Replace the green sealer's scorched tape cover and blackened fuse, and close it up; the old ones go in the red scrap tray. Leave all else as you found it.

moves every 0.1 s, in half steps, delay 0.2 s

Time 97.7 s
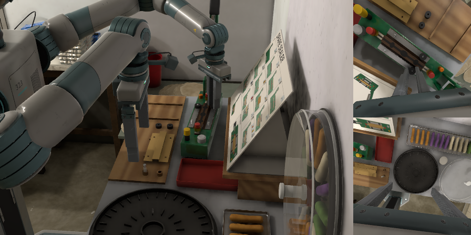C532 R472647457500600500489500401128e428598387 L527697583500600500447500585021e467610642

L412468494500544500500e470482537
L385482492500550500500e464484544
L372492491500550502500e462490547
L366498491500550502500e464496544
L366498491500550502500e467498539
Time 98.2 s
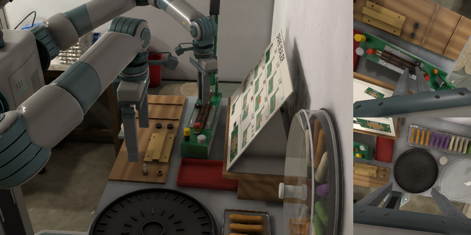C532 R472647457500600500489500401128e428598387 L512691581501600500469500595021e461606650

L366500491500552502500e470500535
L364498491499552502500e471500530
L364502491499552504500e476502527
L369516490500552502500e485508520
L382536491500550502500e497518511
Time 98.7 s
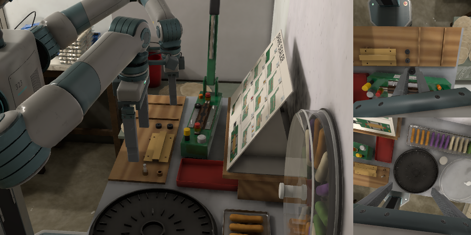C532 R472647457500600500489500401128e428598387 L485691579501600500506500600021e453606658

L414570493500550502500e511540503
L448596497500550502500e522552497
L475602498500550502500e527558491
L489590499500548500500e524550490
L494562500500534500500
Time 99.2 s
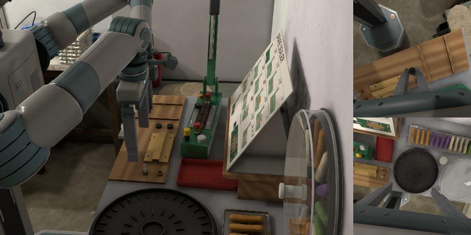C532 R472647457500600500489500401128e428598387 L466703578500600501541499591021e455613658

L496538499
hold
L498506500500502500500
hold
hold
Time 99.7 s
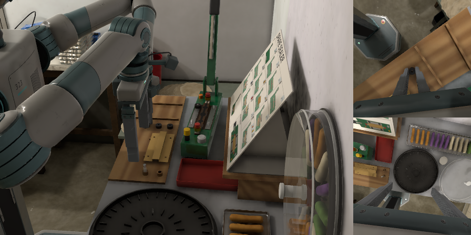C532 R472647457500600500489500401128e428598387 L465714578500600500557499582021e457618657

hold
L500500500500500500510
hold
hold
L498498500
